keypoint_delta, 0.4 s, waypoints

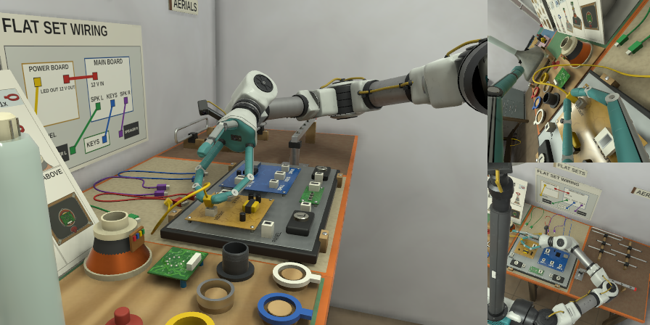R -54 234 594, -27 47 -84, 4 88 47, 66, tips 0 -97 200, 10 5 201, -10 3 200. Base. Camera 1042, 0 29 96, 100 -1 0

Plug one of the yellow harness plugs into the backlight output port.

R501489502503538509509518524t500501500i481498493m519498494 B500501500
